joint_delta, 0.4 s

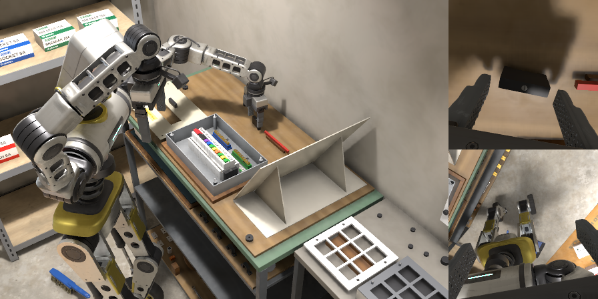R joints 168 28 -122 80 -27 115 -133, 298 -167 533, 0 0 -100, 0 -100 0, 110. L joints 86 71 -100 76 92 -77 38, 445 496 55, 0 0 -100, 56 -83 0, 70. Torso joints 469. Base. Camera 664 -1083 1281, -16 74 -66, 98 19 -3

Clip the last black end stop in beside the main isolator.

L482496498495500520499500 B500500500
